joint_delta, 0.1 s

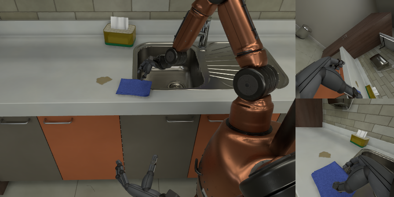R joints 50 22 6 129 6 -36 28, 411 -472 990, 58 15 -80, 25 -97 0, 29, tips 13 10 104, 13 67 106, 5 37 63, -8 34 56. L joints 20 34 -3 134 103 72 -72, 423 88 1113, 3 -98 17, -96 1 26, 81, tips 13 10 103, 18 -89 104, 3 -89 105, -11 -90 102. Torso joints 185. Camera 409 463 1665, -3 -75 -66, -100 3 1

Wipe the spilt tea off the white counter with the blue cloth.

R440551470443594505429499t500500500i500500500m500500500r499500500
